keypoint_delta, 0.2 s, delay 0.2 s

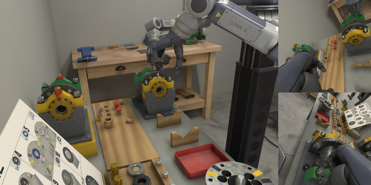R 82 334 1112, 0 100 0, -1 0 -100, 13, tips 14 27 124, 15 67 126, 7 44 71, -10 40 65, -21 39 58. L 87 216 689, 0 100 0, 73 0 -69, 27, tips 15 -17 124, 15 -76 125, 6 -43 74, -10 -40 66, -22 -39 60. Base. Camera 505, -2 39 92, 100 5 0

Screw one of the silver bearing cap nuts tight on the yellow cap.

R502500500499500495499500504t500500500i500500499m500500502r500500501l500500501 L500500500497500503503500497t500500500m500500500r501500500l500500500 B500500500
